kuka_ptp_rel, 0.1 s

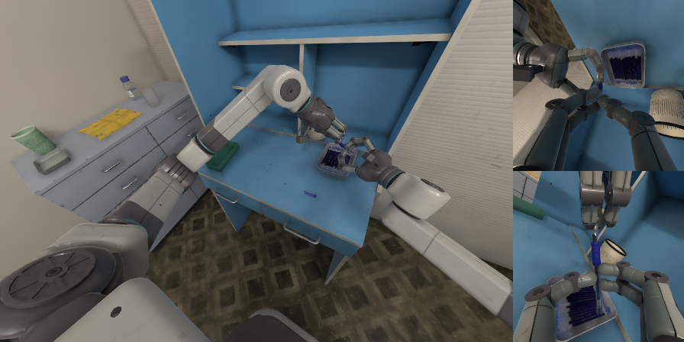R joints 63 29 -72 95 -2 -6 107, 715 88 121, 57 82 -10, 68 -40 61, 1, tips 0 -11 129, 12 8 130, -12 8 130. L joints 72 41 -39 97 -108 78 111, 683 117 182, 42 -49 -77, 39 86 -33, 0, tips 0 8 145, 12 -7 147, -12 -5 146. Torso joints 135. Camera 225 49 536, 50 45 -74, 52 -84 -15

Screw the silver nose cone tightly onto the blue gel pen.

R: GRIP(0.0)
L: PTP_REL {A1 1.36, A2 0.16, A3 -1.56, A4 0.07, A5 -0.26, A6 0.19, A7 -10.91}
L: GRIP(0.3)
